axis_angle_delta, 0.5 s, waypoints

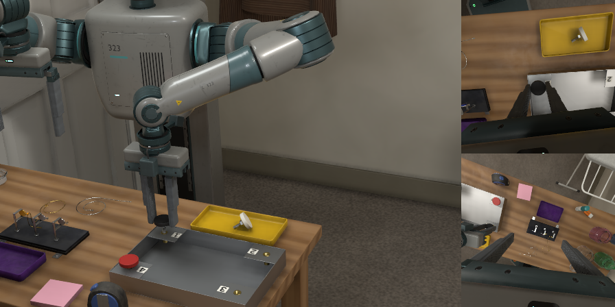R 602 -52 292, 0 0 -100, 0 -100 0, 128. L 557 203 75, 0 0 -100, 11 99 0, 39. Camera 1882 756 904, -86 -26 -43, -26 96 -5

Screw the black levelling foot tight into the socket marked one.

right position: 0.0 0.0 0.0; rotation: 0.48 -0.87 -0.11 0.1
left position: -0.1 -0.1 -0.1; rotation: 0.00 0.00 -1.00 72.0; gripper: 3.6
